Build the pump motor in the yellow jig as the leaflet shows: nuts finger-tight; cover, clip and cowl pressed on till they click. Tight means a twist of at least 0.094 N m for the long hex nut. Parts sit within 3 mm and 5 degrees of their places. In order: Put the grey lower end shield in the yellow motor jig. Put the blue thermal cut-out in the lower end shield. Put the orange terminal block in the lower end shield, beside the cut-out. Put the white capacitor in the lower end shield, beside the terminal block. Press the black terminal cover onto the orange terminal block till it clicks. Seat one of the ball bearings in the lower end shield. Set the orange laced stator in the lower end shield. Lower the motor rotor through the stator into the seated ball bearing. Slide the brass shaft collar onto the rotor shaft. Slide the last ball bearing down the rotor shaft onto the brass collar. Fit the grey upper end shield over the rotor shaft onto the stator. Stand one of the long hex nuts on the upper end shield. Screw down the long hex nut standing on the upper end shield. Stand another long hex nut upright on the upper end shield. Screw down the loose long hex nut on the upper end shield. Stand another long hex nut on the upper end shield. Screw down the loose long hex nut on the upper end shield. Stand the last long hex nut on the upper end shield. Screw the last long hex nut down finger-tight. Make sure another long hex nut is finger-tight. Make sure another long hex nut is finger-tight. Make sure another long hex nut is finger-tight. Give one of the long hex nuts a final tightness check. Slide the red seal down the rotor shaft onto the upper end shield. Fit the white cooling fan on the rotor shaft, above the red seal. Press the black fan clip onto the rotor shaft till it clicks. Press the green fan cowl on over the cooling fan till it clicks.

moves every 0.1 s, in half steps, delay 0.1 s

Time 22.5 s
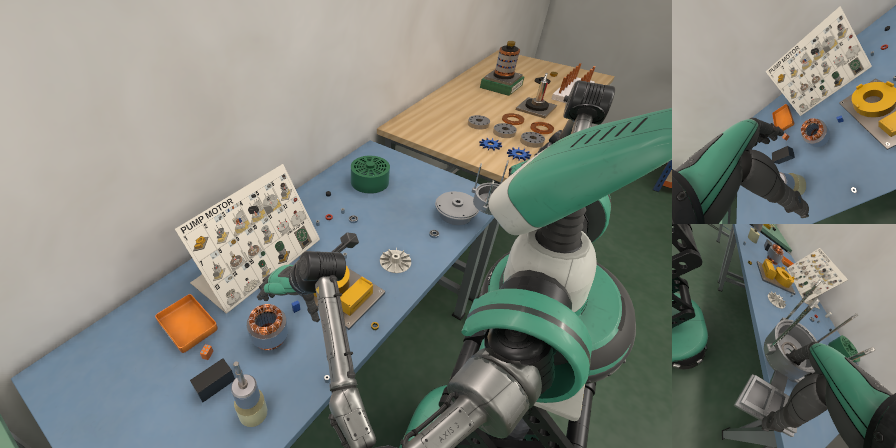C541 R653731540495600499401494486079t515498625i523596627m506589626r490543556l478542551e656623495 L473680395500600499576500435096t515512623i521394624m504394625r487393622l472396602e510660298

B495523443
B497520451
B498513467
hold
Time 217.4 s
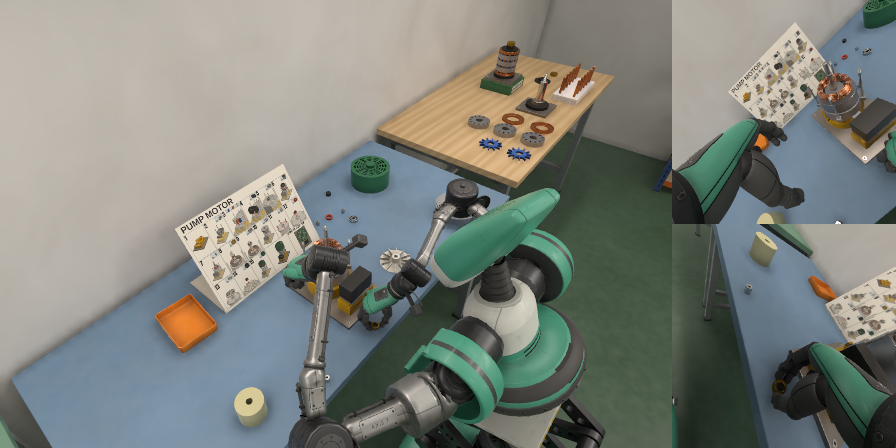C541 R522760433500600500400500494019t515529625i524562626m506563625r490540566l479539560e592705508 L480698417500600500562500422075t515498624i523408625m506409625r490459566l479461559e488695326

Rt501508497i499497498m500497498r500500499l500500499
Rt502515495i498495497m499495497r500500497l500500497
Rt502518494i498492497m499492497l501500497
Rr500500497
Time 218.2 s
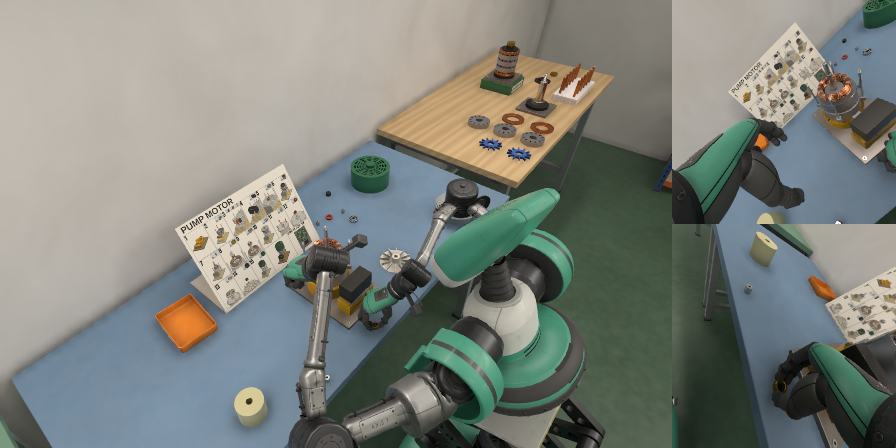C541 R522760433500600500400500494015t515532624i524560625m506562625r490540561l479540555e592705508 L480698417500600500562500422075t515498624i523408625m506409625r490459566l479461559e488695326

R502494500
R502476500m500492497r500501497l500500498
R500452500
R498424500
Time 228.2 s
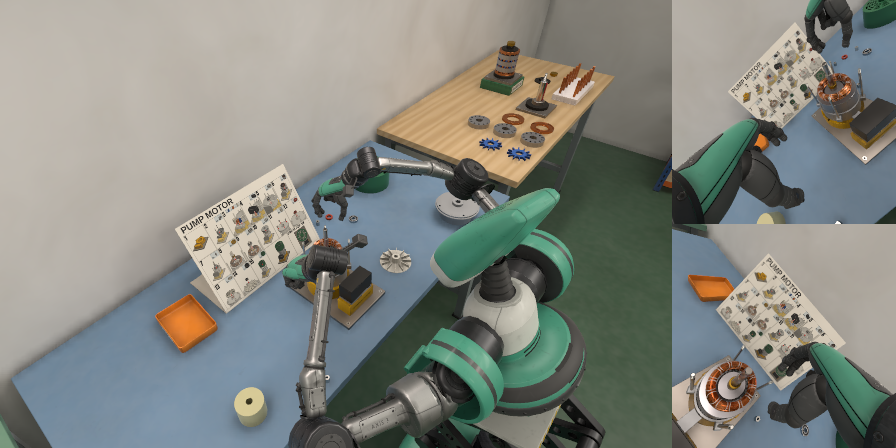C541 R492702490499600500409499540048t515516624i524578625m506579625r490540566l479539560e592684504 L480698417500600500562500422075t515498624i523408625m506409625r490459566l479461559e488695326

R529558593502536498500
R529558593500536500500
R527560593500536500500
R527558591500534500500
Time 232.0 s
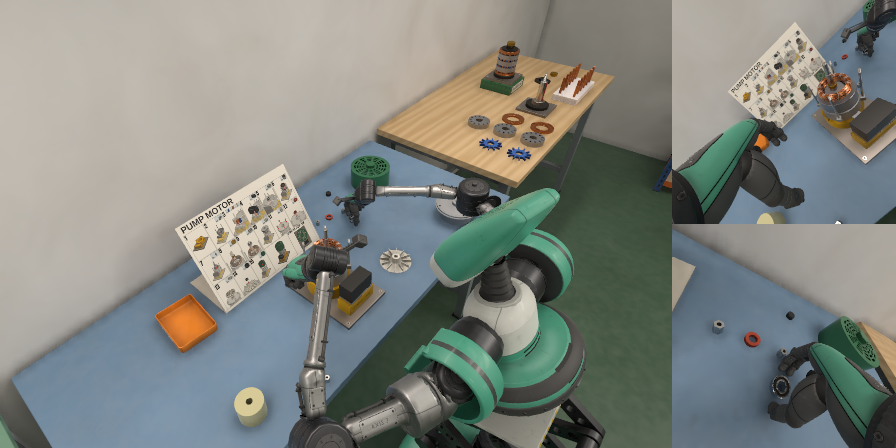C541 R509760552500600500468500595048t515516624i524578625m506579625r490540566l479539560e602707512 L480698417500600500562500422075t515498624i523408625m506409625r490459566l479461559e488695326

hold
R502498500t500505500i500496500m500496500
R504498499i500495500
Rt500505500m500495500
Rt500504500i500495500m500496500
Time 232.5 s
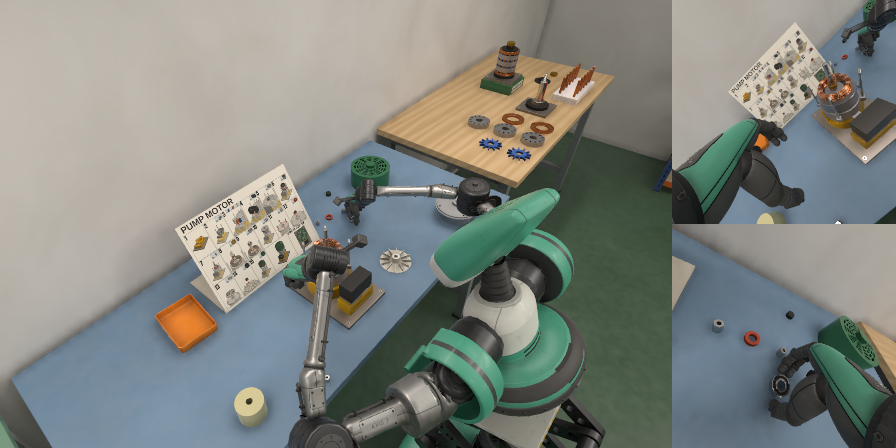C541 R510760552500600500468500595041t515519624i524575625m506575625r490540566l479539560e603707513 L480698417500600500562500422075t515498624i523408625m506409625r490459566l479461559e488695326

Rt500504500i500495500m500496500
Rm500496500
Rt500504500i500495500m500496500
Rt500504500i500495500m500496500
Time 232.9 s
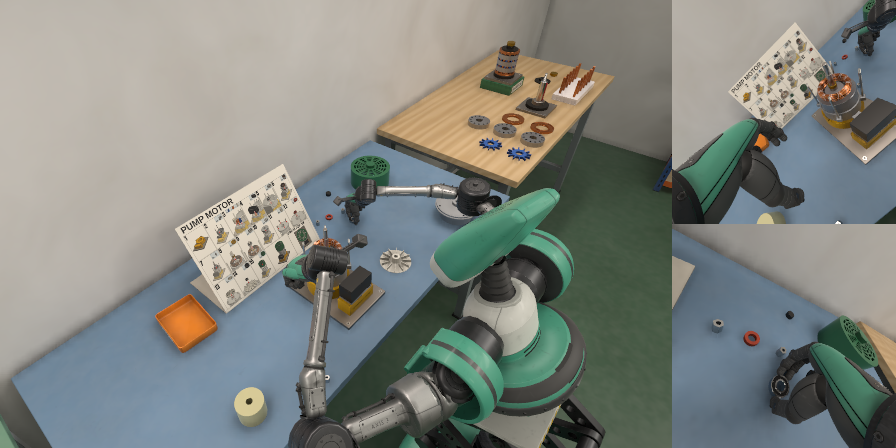C541 R510760552500600500468500595032t515523624i524569625m506570625r490540566l479539560e603707513 L480698417500600500562500422075t515498624i523408625m506409625r490459566l479461559e488695326

R500500500t500499500i500501500m500496500
Rt500504499i499498499m500499499
Rt501511498i499495499m500497499r500501498l500500498
Rt501517496i499493498m500495498r500500497
Rt501512498i500495499m500496499l501500497
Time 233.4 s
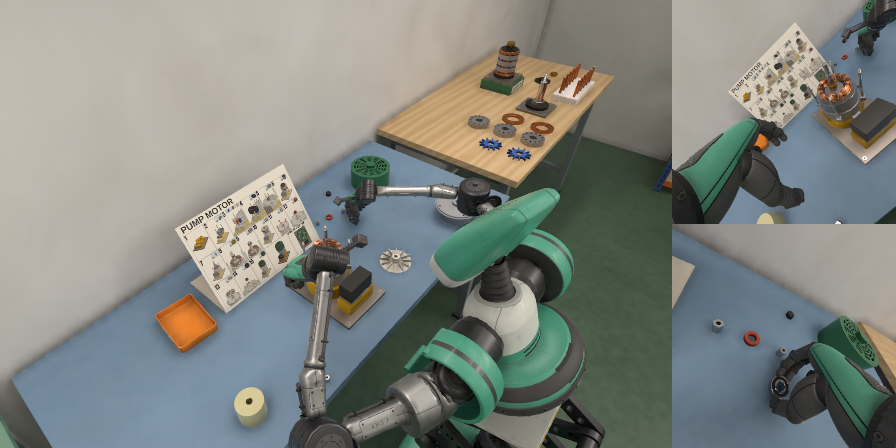C541 R510760552500600500468500595030t515524624i523568625m506569625r490540565l479539559e603707513 L480698417500600500562500422075t515498624i523408625m506409625r490459566l479461559e488695326

Rt501512497i499493498m500494498r500500497
Ri499493499r500500497l501501497
Rr500500497
R500496500
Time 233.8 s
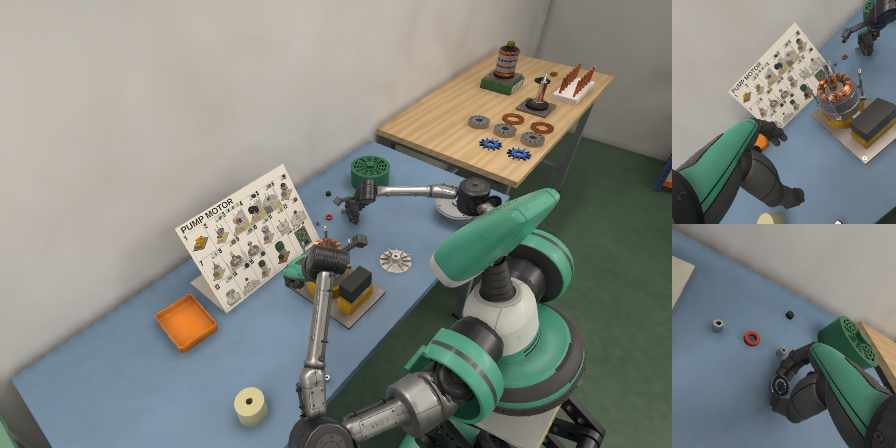C541 R510760552500600500468500595028t515525624i524568625m506568625r490540562l479539556e603707513 L480698417500600500562500422075t515498624i523408625m506409625r490459566l479461559e488695326

R500480500r500500497l500500498
R499458496
R495434479500492500500
R489422457500482500500r499501498l500501498
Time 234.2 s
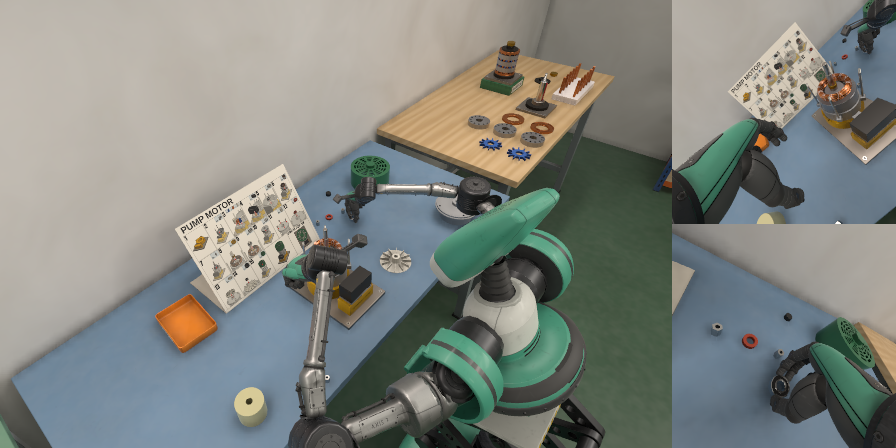C541 R510756552500600500469500595028t515525624i524568626m506568625r491540559l479540553e603706513 L480698417500600500562500422075t515498624i523408625m506409625r490459566l479461559e488695326

R481422434500474500500
R477424421500470500500
R476428413500466500500r500502499l500501499
R475428411500466500500t501514497i499492498m500493498
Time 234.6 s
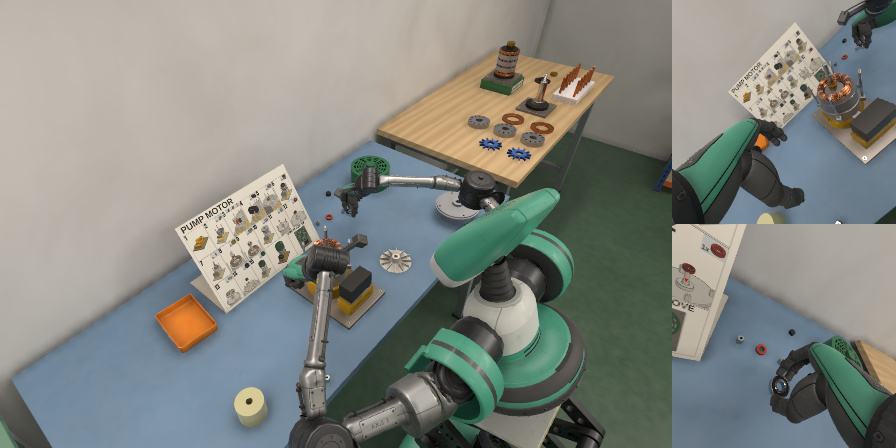C541 R506741540500600500454500589028t515525624i524568626m506568625r490541557l479541552e604700513 L480698417500600500562500422075t515498624i523408625m506409625r490459566l479461559e488695326

R475430411500466500500t501516496i499491498
R473428411500466500500t501517496m500492498r500501499
R476428413498466500500
R473426411498466500500
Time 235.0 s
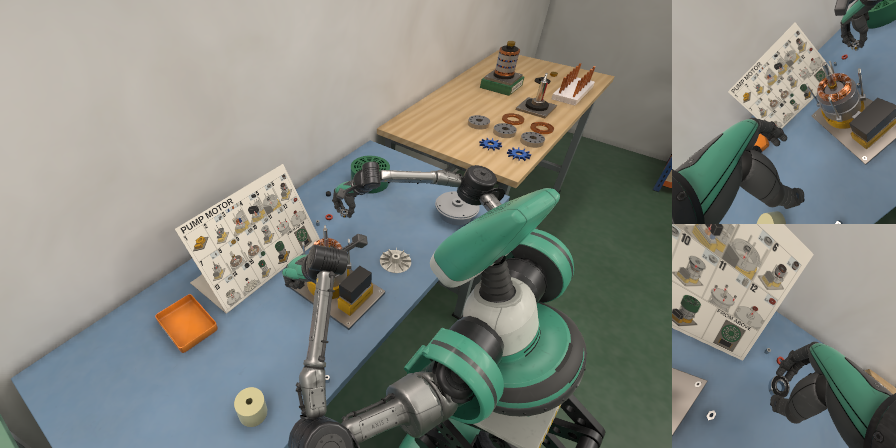C541 R501726522500600501434499575028t515525624i524568626m506568625r490542556l478542551e602695511 L480698417500600500562500422075t515498624i523408625m506409625r490459566l479461559e488695326

R476428413500466500500
R475428411500466500500
R476428413498466500500
R474430413498466500500
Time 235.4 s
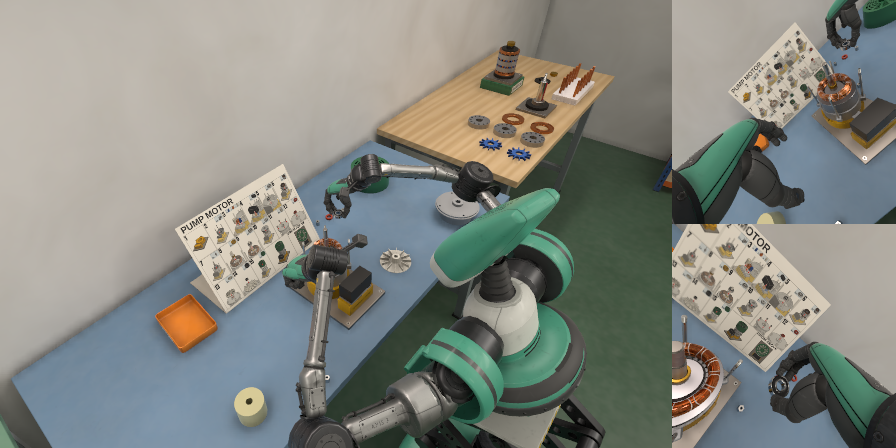C541 R496711503500600501418499557028t515525624i524568626m506568625r490543556l478542551e597689508 L480698417500600500562500422075t515498624i523408625m506409625r490459566l479461559e488695326

R474428413500466500500
R475430411500466500500
R476442413500466500500
R479464422500470500500
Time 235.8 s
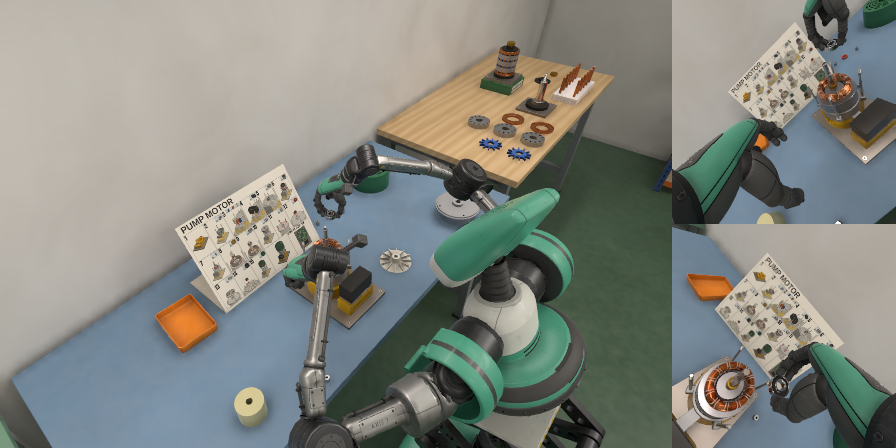C541 R491697485500600500406500535028t515525624i524568626m506568625r490543556l478542551e589682502 L480698417500600500562500422075t515498624i523408625m506409625r490459566l479461559e488695326

R485496448500480500500
R494520475498490500500
R499522494
hold
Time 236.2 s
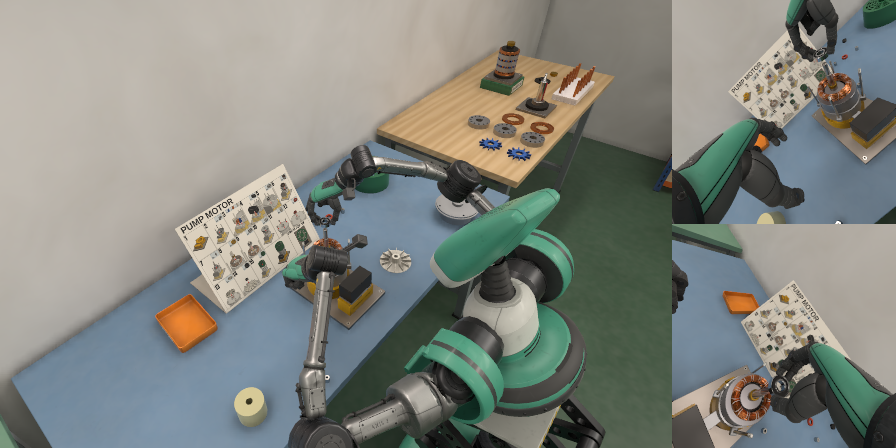C541 R488695474500600500402500520028t515525624i524568626m506568625r490543556l478542551e584681498 L480698417500600500562500422075t515498624i523408625m506409625r490459566l479461559e488695326

hold
hold
hold
hold
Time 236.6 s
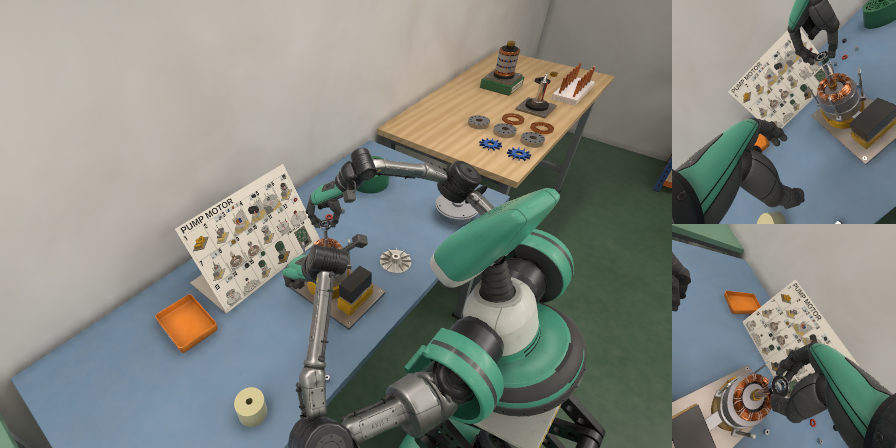C541 R488696474500600500402500520028t515525624i524568626m506568625r490543556l478542551e584682499 L480698417500600500562500422075t515498624i523408625m506409625r490459566l479461559e488695326

R500500500
R500504502
R498508502
R500510502498500500500
R500510500
R502510500
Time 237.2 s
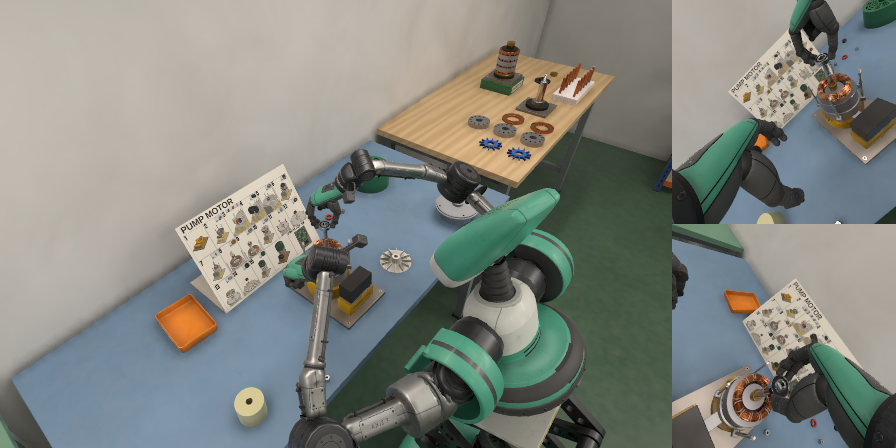C541 R487697474500600499402500520028t515525624i524568626m506568625r490543556l478542551e585683499 L480698417500600500562500422075t515498624i523408625m506409625r490459566l479461559e488695326

R502510498
R500510498
R500510500
R500510500
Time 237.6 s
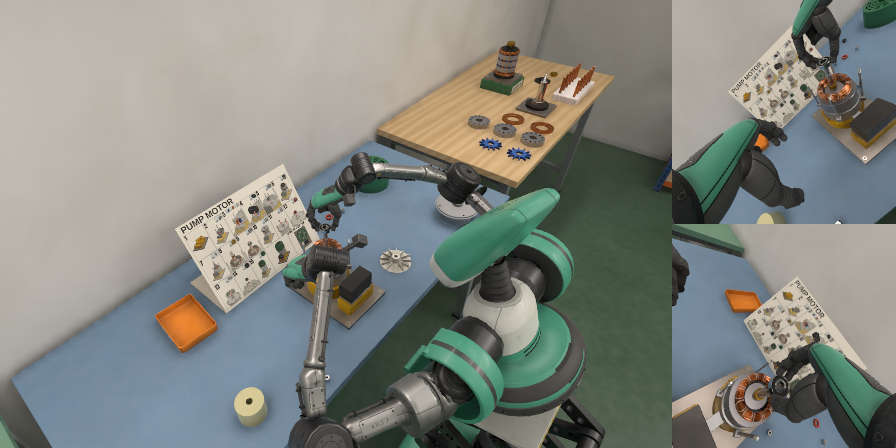C541 R487700474500600499402500520028t515525624i524568626m506568625r490543556l478542551e585684500 L480698417500600500562500422075t515498624i523408625m506409625r490459566l479461559e488695326

R500510500
R500510500
R502510500
R502510500
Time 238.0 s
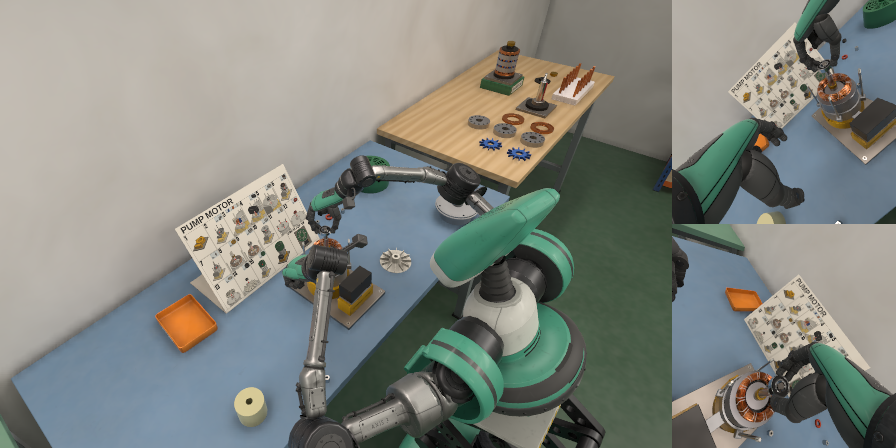C541 R487702474500600499402500520028t515525624i524568626m506568625r490543556l478542551e585685500 L480698417500600500562500422075t515498624i523408625m506409625r490459566l479461559e488695326

R502510500
R500510500
R500510500t501516496i498490497m500492497
R500510500
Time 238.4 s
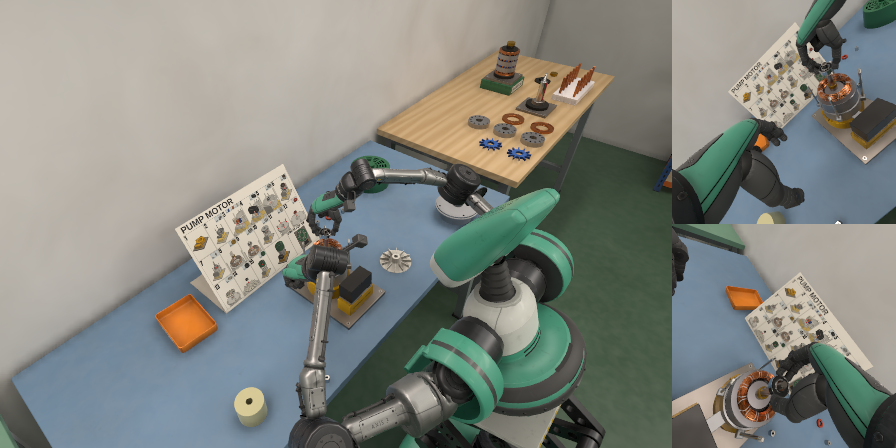C541 R487704474500600499402500520028t515525624i524568626m506568625r490543556l478542551e586686501 L480698417500600500562500422075t515498624i523408625m506409625r490459566l479461559e488695326

R502510500
R502512500
R500512500
R500510500
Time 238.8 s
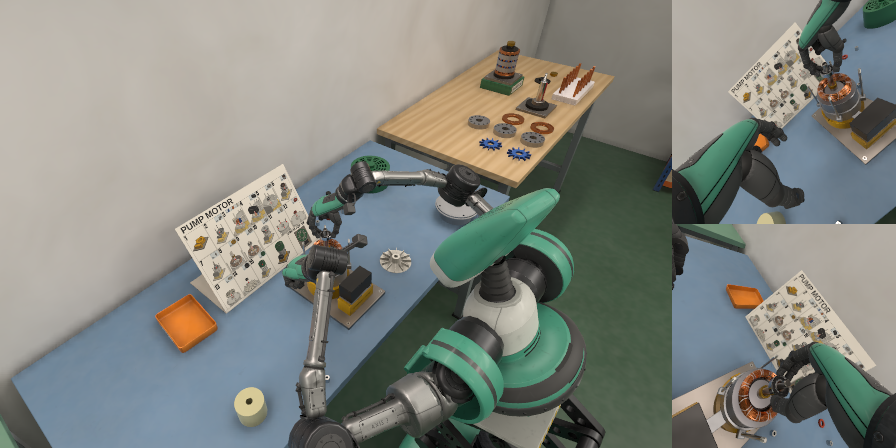C541 R488707474500600499402500520028t515525624i523568625m506568625r490543556l478542551e586687502 L480698417500600500562500422075t515498624i523408625m506409625r490459566l479461559e488695326

R500510500
R500510500
R500510500
R502510500
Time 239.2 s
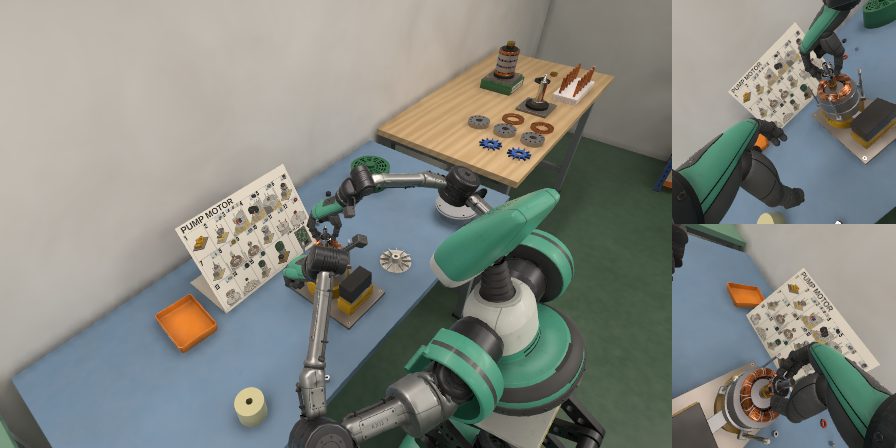C541 R487709474500600499402500520028t515525624i523568625m506568625r490543556l478542551e586689502 L480698417500600500562500422075t515498624i523408625m506409625r490459566l479461559e488695326

R502510500
R500510500
R500510500
R500512500
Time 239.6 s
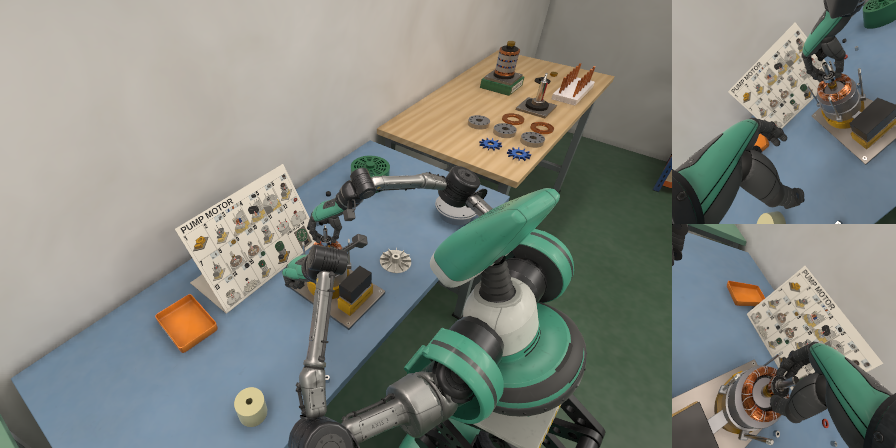C541 R487711474500600499402500520028t515525624i523568625m506568625r490543556l478542551e586690503 L480698417500600500562500422075t515498624i523408625m506409625r490459566l479461559e488695326

R502510500
R502510500
R500510500
R500510500
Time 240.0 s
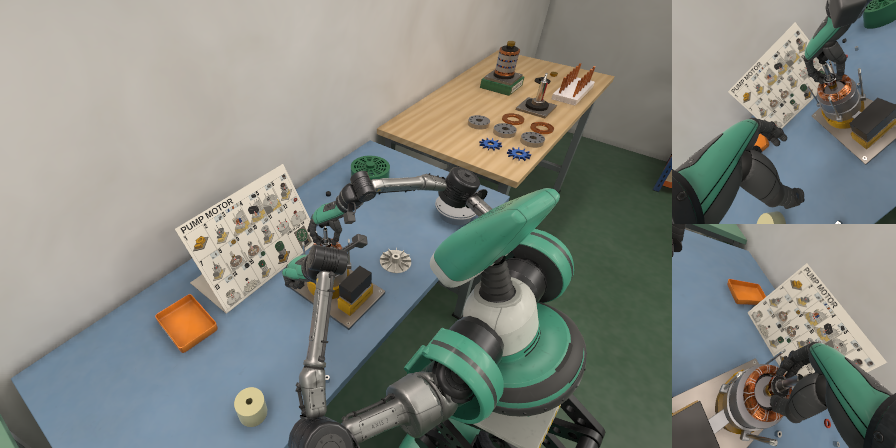C541 R488714474500600499402500520028t515525624i523568625m506568625r490543556l478542551e587691503 L480698417500600500562500422075t515498624i523408625m506409625r490459566l479461559e488695326

R500510500
R502510500
R502512500
R500512500
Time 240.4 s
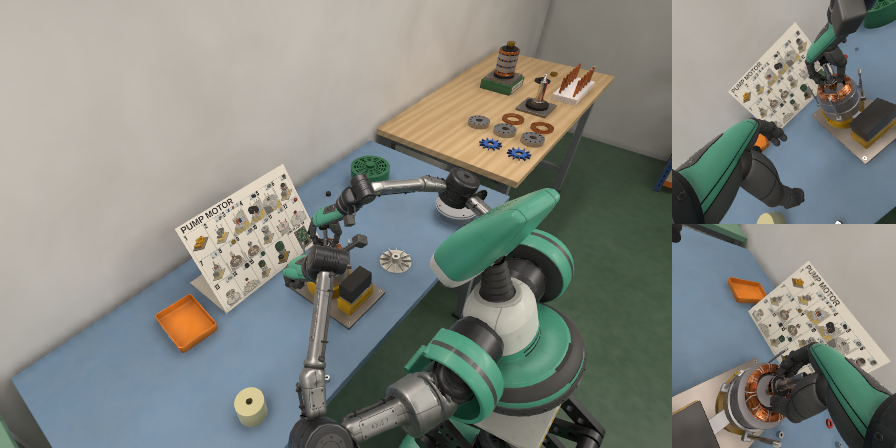C541 R487716474500600499402500520028t515525624i523568625m506568625r490543556l478542551e587692504 L480698417500600500562500422075t515498624i523408625m506409625r490459566l479461559e488695326

R500510500
R500498500
hold
hold
